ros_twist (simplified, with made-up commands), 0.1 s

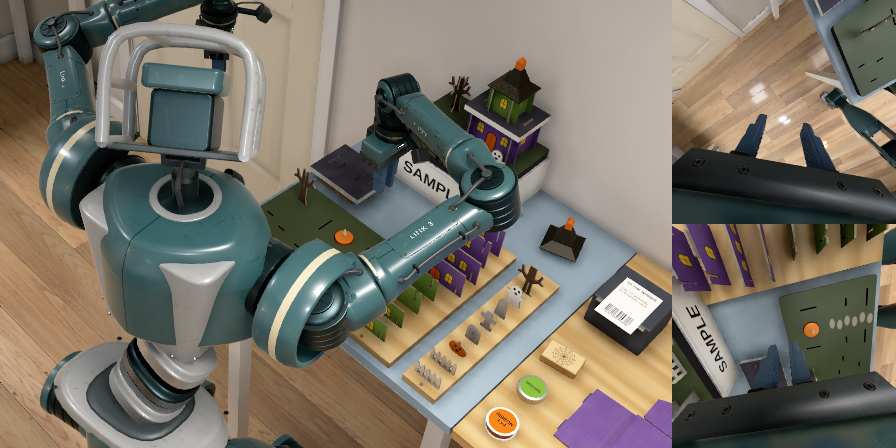R 483 -75 138, 0 0 -100, -99 14 0, 16. L 470 314 198, 0 -1 -100, -82 -57 1, 48. Base. Camera -681 -666 1320, 61 36 -71, 58 -81 9

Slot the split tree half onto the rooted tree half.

right_twist: {linear: {x: 0.041, y: -0.232, z: -0.019}, angular: {x: 0.00, y: 0.00, z: 0.00}}
right_gripper: {position: 0.016}
left_twist: {linear: {x: 0.000, y: 0.000, z: 0.000}, angular: {x: 0.00, y: 0.00, z: 0.00}}
left_gripper: {position: 0.048}
cmd_vel: {linear: {x: 0.000, y: 0.000}, angular: {z: 0.00}}
